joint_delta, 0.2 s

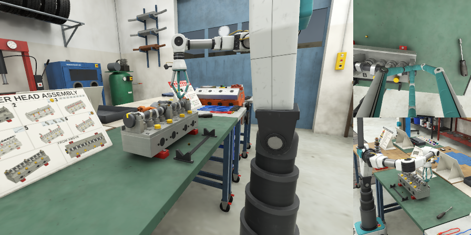R joints 109 65 -103 99 -83 90 -36, 504 -317 972, 0 1 -100, -35 -94 -1, 0, tips 0 -4 198, 5 3 199, -5 3 199. Torso joints 328. Base. Camera -12 522 1083, 53 -82 -23, -84 -54 -4

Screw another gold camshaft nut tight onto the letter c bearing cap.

R499502494504496491887516t500514495i479488491m520489491 B500500500
